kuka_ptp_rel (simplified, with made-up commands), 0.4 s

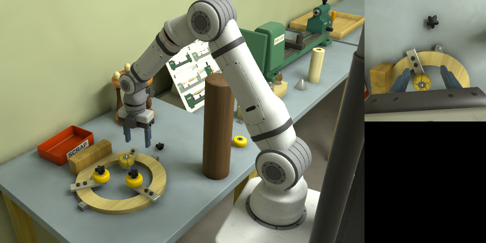R joints 8 30 108 0 42 -102, 564 -76 94, 0 0 -100, -100 -6 0, 67. Torso joints 582. Base. Camera -84 821 837, 40 -75 -52, -88 -47 0

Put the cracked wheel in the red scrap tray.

PTP_REL {A1 -5.54, A2 2.33, A3 -0.60, A4 0.27, A5 -1.73, A6 12.68}
